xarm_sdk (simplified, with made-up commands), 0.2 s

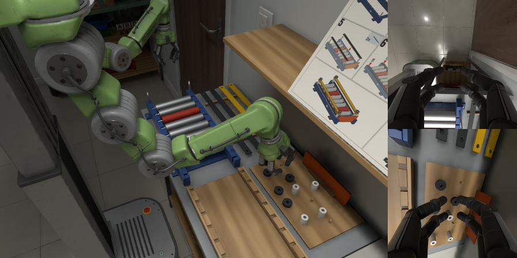R 565 -311 93, 36 0 -93, 92 20 35, 18, tips 18 -17 147, 18 17 147, -18 17 147, -18 -17 147. L 443 420 128, 0 0 -100, 100 0 0, 33, tips 18 25 147, 18 -25 147, -18 -25 147, -18 25 147. Base. Camera 118 -758 799, 25 69 -68, 92 -39 -5
right.set_servo_cartesian([564.8, -310.9, 93.3, 159.3, 4.0, 100.6])
right.set_gripper_position(122)
right.move_thumb(18.3, -17.2, 146.6)
right.move_index(18.4, 16.9, 146.6)
right.move_middle(-18.4, 16.8, 146.7)
right.move_ring(-18.4, -16.5, 146.5)
left.set_servo_cartesian([442.9, 420.1, 127.8, 180.0, 0.0, 90.0])
left.set_gripper_position(223)
left.move_thumb(18.4, 24.5, 146.5)
left.move_index(18.4, -24.5, 146.9)
left.move_middle(-18.4, -24.5, 146.9)
left.move_ring(-18.4, 24.5, 146.9)
base.move(0.0, 0.0, 0.0)

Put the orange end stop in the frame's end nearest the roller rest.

right.set_servo_cartesian([604.1, -328.7, 90.3, 158.8, 2.2, 95.4])
right.set_gripper_position(121)
right.move_thumb(18.3, -17.5, 146.6)
right.move_index(18.4, 16.7, 146.6)
right.move_middle(-18.4, 17.5, 147.0)
right.move_ring(-18.4, -16.8, 146.6)
left.set_servo_cartesian([442.8, 420.3, 127.7, 180.0, 0.0, 90.0])
left.move_index(18.4, -24.2, 146.9)
left.move_middle(-18.4, -24.2, 146.9)
left.move_ring(-18.4, 24.2, 146.9)
